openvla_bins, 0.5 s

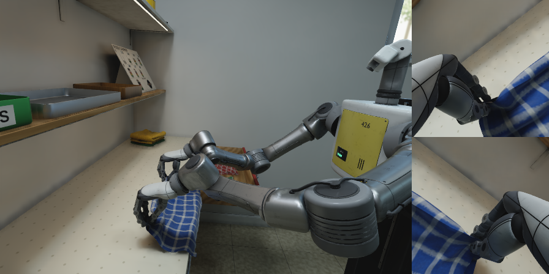R -176 175 969, -32 91 25, -95 -32 -5, 0, tips 16 36 134, 25 51 135, 7 54 137, -12 52 131. L -177 244 689, -29 92 26, 96 29 3, 0, tips 16 -38 134, 25 -54 136, 6 -54 136, -12 -52 132. Base. Camera 1313, 7 -96 -26

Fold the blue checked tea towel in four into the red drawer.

154 99 120 130 125 139 0 128 128 128 128 128 128 128 128 128 128 128 128 143 103 121 130 123 144 0 128 128 128 128 128 128 128 128 128 128 128 128 128 128 128
